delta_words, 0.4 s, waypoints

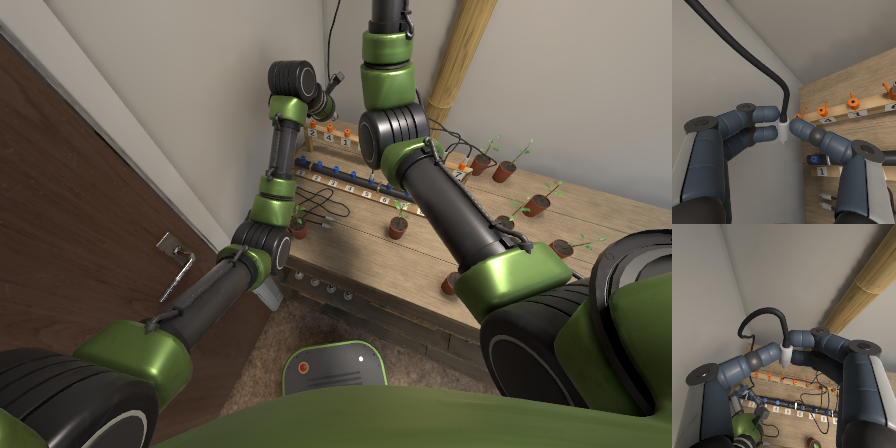R 47 124 677, 24 53 81, 97 -19 -17, 5, tips 0 -11 128, 12 11 130, -12 12 130. L -45 448 682, -3 47 88, 68 66 -33, 10, tips 0 14 130, 12 -13 131, -12 -13 131. Base. Camera 1608, 0 86 51, 100 0 0

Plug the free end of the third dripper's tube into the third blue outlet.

R right 0 close 5t500510494i500492496m500492496 L right 0 close 10t500494496i500504497m500505497
